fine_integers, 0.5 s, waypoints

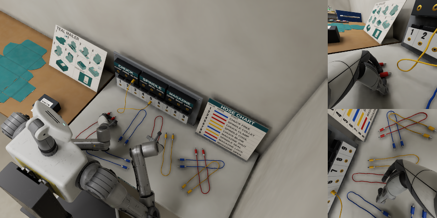R 511 -227 131, 48 69 -54, 19 -68 -71, 12, tips 16 31 122, 18 71 124, 7 47 80, -11 44 71. L 546 90 4, 62 -16 -77, -25 -97 0, 11, tips 17 -32 122, 18 -70 124, 7 -47 80, -10 -44 72. Base. Camera -208 -598 1715, 50 22 -84, 52 -85 8
51073,-22699,13078,-22205,400,-6754,1162,1645,3107,12237,1800,7060,12374,697,4717,7985,-1076,4375,7095,54630,8956,432,28520,-3574,10405,1054,1661,-3175,12187,1802,-6995,12372,656,-4703,8041,-1044,-4362,7169,0,0,0

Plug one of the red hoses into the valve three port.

51076,-22703,13091,-22204,400,-6756,1197,1599,3083,12240,1824,7034,12383,707,4742,7918,-1074,4360,7068,54630,8958,262,28523,-3584,10370,0,1743,-3764,12223,1889,-6072,12377,648,-4711,8070,-1044,-4291,7120,8,4,-1
